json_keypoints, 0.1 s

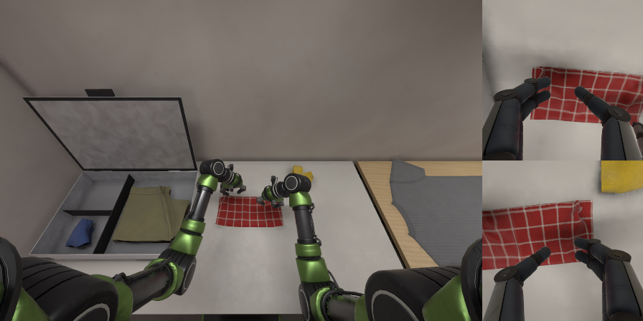R 468 -130 96, 11 0 -99, -3 -100 -1, 36, tips 0 -27 145, 12 26 146, -12 26 147. L 531 40 94, 11 0 -99, -2 -100 0, 36, tips 0 27 146, 12 -26 147, -12 -26 146. Base. Head 0 52. Camera 108 0 882, 62 0 -79, 0 -100 0
{"right": {"points": [455.0, -129.9, 215.1, 468.8, -101.5, 96.0, 467.3, -157.5, 95.6], "thumb": [0.0, -27.1, 145.5], "index": [11.5, 25.8, 146.5], "middle": [-11.5, 26.2, 146.9]}, "left": {"points": [518.8, 39.6, 213.7, 530.9, 11.6, 94.3, 532.1, 67.5, 94.4], "thumb": [0.0, 27.1, 145.6], "index": [11.5, -26.1, 146.6], "middle": [-11.5, -25.9, 146.5]}, "base": [0.0, 0.0, 0.000], "head": [0.002, 0.906]}

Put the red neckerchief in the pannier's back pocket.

{"right": {"points": [427.8, -106.2, 211.8, 438.3, -77.7, 92.4, 436.9, -133.9, 92.0], "thumb": [0.0, -27.6, 145.7], "index": [11.5, 25.8, 147.0], "middle": [-11.5, 26.3, 146.9]}, "left": {"points": [524.7, 13.2, 209.3, 533.8, -14.7, 89.6, 534.5, 41.4, 89.7], "thumb": [0.0, 27.0, 145.6], "index": [11.5, -26.2, 146.5], "middle": [-11.5, -26.0, 146.4]}, "base": [0.0, -0.1, 0.000]}
